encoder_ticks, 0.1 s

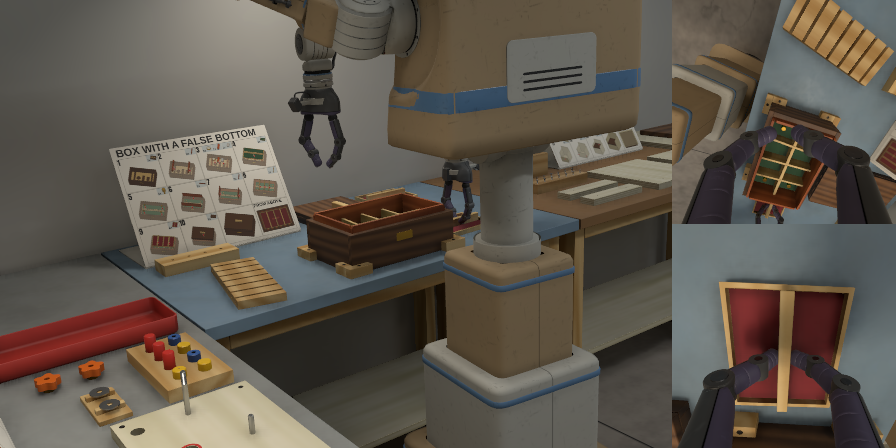R joints 79 7 -128 59 -50 9 -39, 435 -191 843, 0 0 -100, -99 -15 0, 7, tips 0 -12 146, 0 12 146. L joints 118 34 -118 132 -66 10 33, 293 237 1074, -1 0 -100, 89 46 -1, 14, tips 0 15 146, 0 -15 146. Torso joints 632. Base. Camera -1138 912 1381, 87 -42 -27, -45 -89 -7
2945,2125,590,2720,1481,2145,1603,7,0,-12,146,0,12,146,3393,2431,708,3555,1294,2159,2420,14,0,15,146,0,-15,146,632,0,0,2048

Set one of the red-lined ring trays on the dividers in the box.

2950,2127,592,2726,1477,2145,1605,0,0,16,128,0,-28,118,3393,2431,708,3555,1294,2159,2420,14,0,15,146,0,-15,147,632,0,0,2048
